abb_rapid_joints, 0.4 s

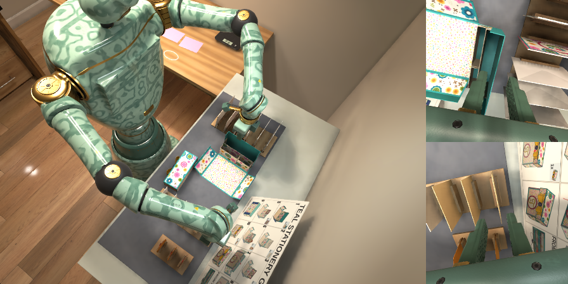R joints 94 22 -99 40 -114 101 75, 636 -268 961, -4 1 -100, 100 3 -4, 28. L joints 107 20 -110 81 130 -91 82, 537 105 993, -1 0 -100, 2 100 0, 28. Torso joints 342. Base. Camera 667 -402 1875, -20 41 -89, 83 55 7
T_ROB_R: MoveAbsJ [94.5,21.6,-99.0,39.8,-114.1,101.1,74.6], vmax, fine, tool0;
T_ROB_R: g_MoveTo 28.1;
T_ROB_L: MoveAbsJ [106.9,20.4,-109.8,80.5,129.7,-90.9,82.4], vmax, fine, tool0;
T_ROB_L: g_MoveTo 28.2;
Set_torso [342.3];
Set_base [0.0,0.0,0.0];

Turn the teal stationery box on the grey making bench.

T_ROB_R: MoveAbsJ [94.3,21.2,-98.9,38.8,-114.2,101.0,75.8], vmax, fine, tool0;
T_ROB_L: MoveAbsJ [106.9,20.4,-109.8,80.5,129.8,-90.9,82.3], vmax, fine, tool0;
Set_base [-0.1,-0.1,0.0];
